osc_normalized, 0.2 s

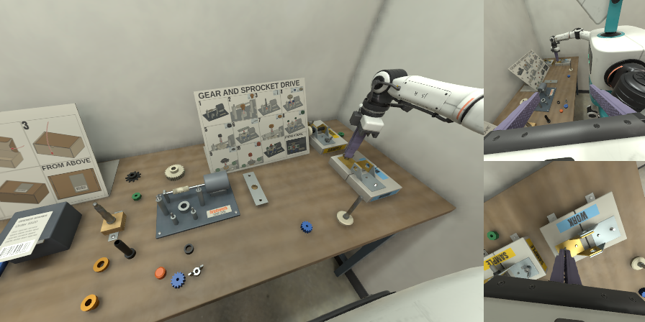R 509 -554 926, 0 1 -100, -82 57 0, 3. L 222 280 1244, 22 -86 -45, -97 -24 -2, 128. Base. Head -17 43. Camera 149 -25 1361, 69 -22 -69, -30 -95 0

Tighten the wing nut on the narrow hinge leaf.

[0.000, 0.000, 0.000, 0.004, -0.004, -0.503, 0.33, 0.000, 0.000, 0.000, 0.000, 0.000, 0.000, -1.00, 0.000, 0.000, 0.000, 0.000, 0.000]
